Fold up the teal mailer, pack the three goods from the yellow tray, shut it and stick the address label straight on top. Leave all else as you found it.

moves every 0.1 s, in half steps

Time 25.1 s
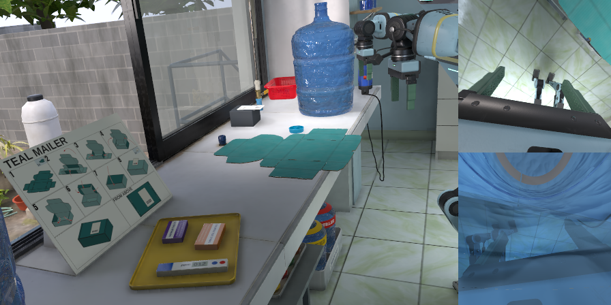C518 R645593756500600500500500600110e720542771 L618581568500600501499499600110e663542506

hold
B501501499
B503505495
B505510491
B508515486
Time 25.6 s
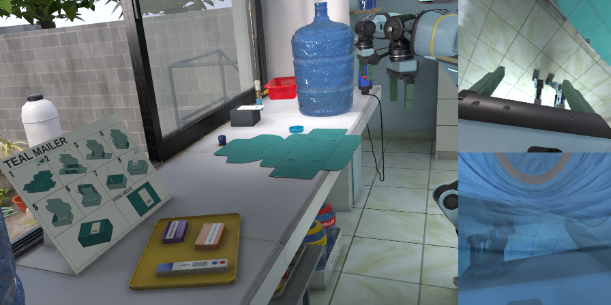C518 R645593755500600500501500600110e721542769 L616581568500600500501500600110e661542505

B511519482
B513523478
B515527474
B517530471
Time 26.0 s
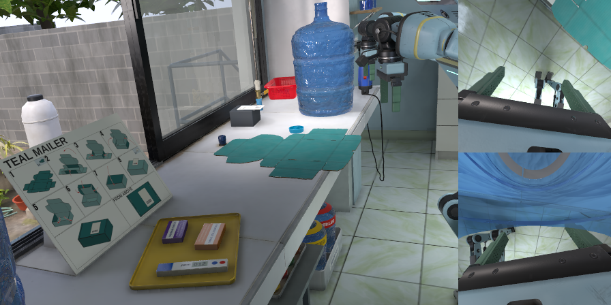C518 R648593751500600500507500600110e724542760 L607581566500600500507500600110e647542501

B518533469
B519534467
B520535466
B521536465
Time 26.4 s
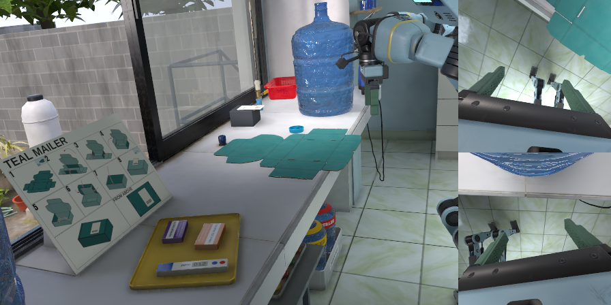C518 R652593744500600500517500598110e729541746 L593581564500600501517499599110e626542495

B521537465
B521536466
B520534467
B518532469
